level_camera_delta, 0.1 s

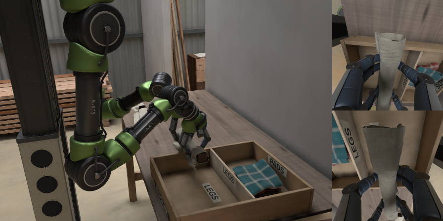R 79 525 984, 0 99 11, -96 3 -27, 23, tips 0 -22 144, 12 17 146, -12 19 146. L 49 525 1090, 6 99 -9, 96 -3 27, 25, tips 0 24 144, 12 -18 147, -12 -19 147. Base. Camera 685, -2 35 94, 100 4 0

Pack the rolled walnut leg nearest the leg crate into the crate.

R500500500500500500485t500513496i500490496m500489496 L501500500500500500485t500485495i500514495m500513495 B499496500
